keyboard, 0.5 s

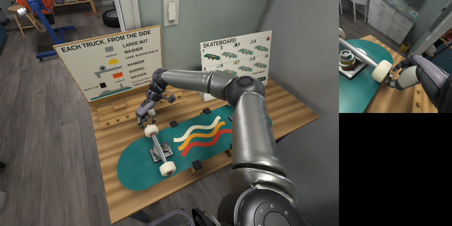R -88 527 347, 14 94 -32, -91 0 -41, 14, tips 13 20 104, 12 59 105, 6 36 60, -8 34 54. Base. Head -25 52. Camera 637, 0 79 62, 100 0 0

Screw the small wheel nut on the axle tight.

> d2 f1 w2 k14 j33 x1 middle -1 2 1
